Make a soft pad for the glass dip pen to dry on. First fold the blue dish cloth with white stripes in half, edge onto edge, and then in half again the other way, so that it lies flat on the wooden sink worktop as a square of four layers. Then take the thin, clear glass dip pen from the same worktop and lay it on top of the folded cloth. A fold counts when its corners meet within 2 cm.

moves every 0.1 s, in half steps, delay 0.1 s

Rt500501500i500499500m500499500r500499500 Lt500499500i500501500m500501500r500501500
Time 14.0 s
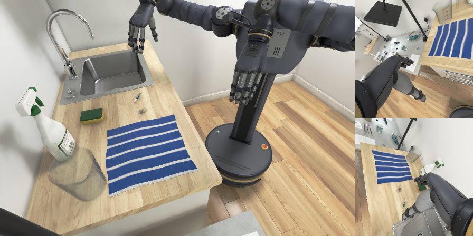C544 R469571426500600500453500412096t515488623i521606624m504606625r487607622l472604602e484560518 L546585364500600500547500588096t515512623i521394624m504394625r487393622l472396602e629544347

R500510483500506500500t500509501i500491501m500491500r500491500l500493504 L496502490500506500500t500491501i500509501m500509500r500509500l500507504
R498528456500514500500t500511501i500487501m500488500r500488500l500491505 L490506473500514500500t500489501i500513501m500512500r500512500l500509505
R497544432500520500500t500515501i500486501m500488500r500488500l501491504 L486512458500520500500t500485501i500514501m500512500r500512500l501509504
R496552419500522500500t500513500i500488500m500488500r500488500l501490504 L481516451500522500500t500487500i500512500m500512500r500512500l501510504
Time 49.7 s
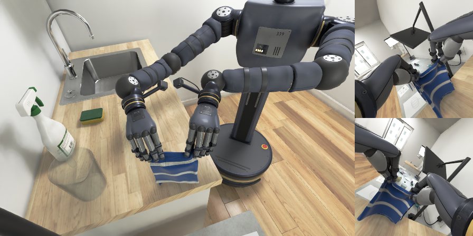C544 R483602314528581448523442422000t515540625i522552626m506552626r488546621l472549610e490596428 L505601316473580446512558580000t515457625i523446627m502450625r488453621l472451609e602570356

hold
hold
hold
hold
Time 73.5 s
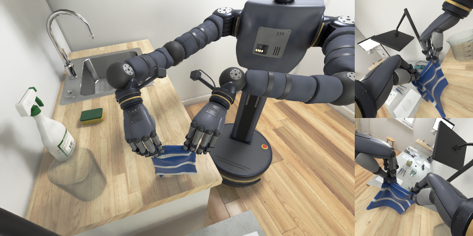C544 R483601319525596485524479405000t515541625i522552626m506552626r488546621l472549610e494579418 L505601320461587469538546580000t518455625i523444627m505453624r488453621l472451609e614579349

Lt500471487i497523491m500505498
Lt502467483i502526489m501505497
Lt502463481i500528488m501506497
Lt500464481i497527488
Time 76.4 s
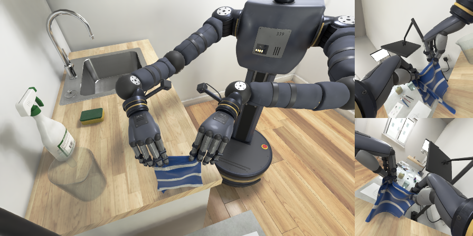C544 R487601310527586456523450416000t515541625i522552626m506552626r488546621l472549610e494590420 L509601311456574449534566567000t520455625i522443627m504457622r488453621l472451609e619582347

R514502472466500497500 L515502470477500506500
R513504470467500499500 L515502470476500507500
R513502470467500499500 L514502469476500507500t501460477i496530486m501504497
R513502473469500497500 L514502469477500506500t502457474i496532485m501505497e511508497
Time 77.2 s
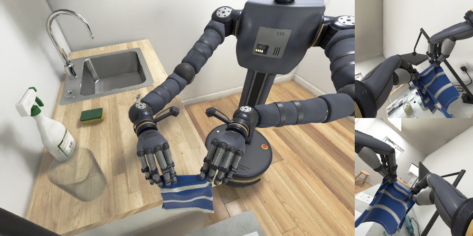C544 R492601297529559425521420445000t515541625i522552626m506552626r488546621l472549610e504601415 L514601299451552430529585544000t520455625i522444627m504457622r488453621l472451609e625587346

hold
Lt499475490i499522492m500500499
R500500500 Lt500471487i502524491m500501499
Rm499487493 Lt500467484i502526490m500503499
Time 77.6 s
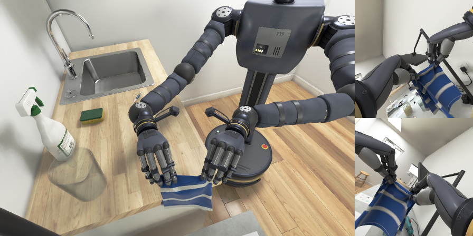C544 R492601297529559425521419445000t515541625i522552626m506552626r488546621l472549610e504601415 L513601299451552430529585543000t519455625i517443627m504456623r488453621l472451609e625587346

Lt500463481i500529488m500504498
Lt497469485i497526489m500502499
Lt495477490i497521492m500498501
hold
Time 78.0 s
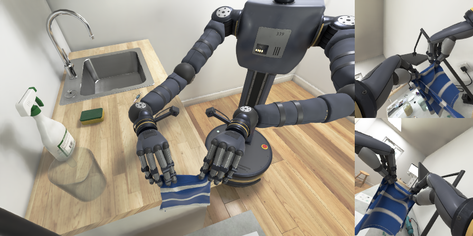C544 R491601297529559425521419445000t515541625i522552626m507552626r488546621l472549610e504601415 L514601299451552430529585544000t523455625i523443628m504458621r488453621l472451609e625587346

Lt495478491
Li490519493
hold
hold
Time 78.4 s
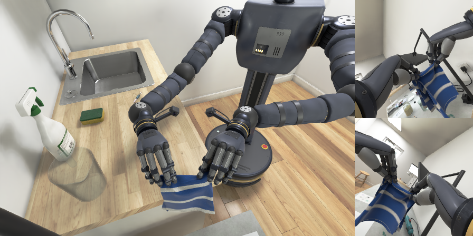C544 R492601297529559425522419445000t515541625i522552626m507552626r488546621l472549610e504601415 L514601299451552430529585544000t518454625i523443627m504455623r488453621l472451609e625587346

Lt499478491
Lt499474488i502524491m501502499
Lt500470486i502526490m501503498
Lt500466482i500528488m501504497
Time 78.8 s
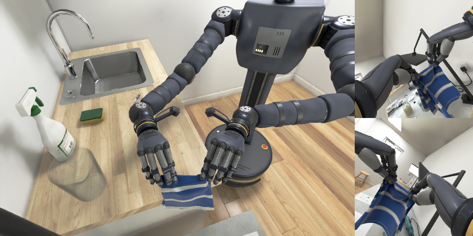C544 R492601297529559425522419445000t515541625i522552626m507552626r488546621l472549610e504601415 L514601299451552430529585544000t521454625i521443627m504455623r488453621l472451609e625587346

Lt496474488i497523491m500501499
Lt495478491i496521492m500499501
hold
Lt498476490i500523492
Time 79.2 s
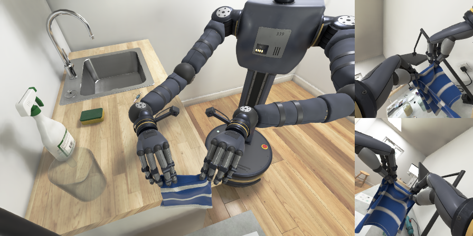C544 R492601297529559425522419445000t515541625i522552626m507552626r488546621l472549610e504601415 L513601299451552430529585544000t520454625i517443627m505457622r488453621l472451609e625587346

Lt499472487i503525491m500501500
Lt499468484i502527489m500501499
Lt499463481i500529488m500502499
Lt497469485i499526490m500501500
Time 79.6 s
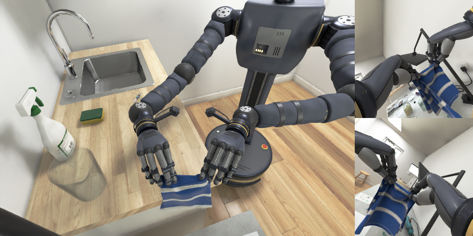C544 R492601297529559425522419445000t515541625i522552626m507552626r488546621l472549610e504601415 L514601299451552430529585544000t523455625i521443627m505458621r488453621l472451609e625587346

Lt494477490i498521492m500498501
Lt495477491
hold
Lt497473488i501523491m500499500
